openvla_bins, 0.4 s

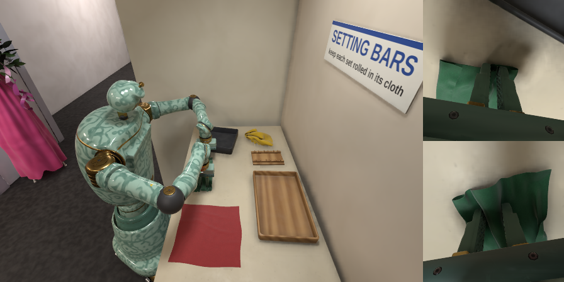R -38 216 1046, 5 82 58, -100 0 8, 24. L -25 96 1215, 5 82 57, 100 -1 -7, 11. Base. Camera 786, -5 -82 -57

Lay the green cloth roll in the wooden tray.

130 128 128 128 128 128 36 128 128 128 128 128 128 12 128 128 128
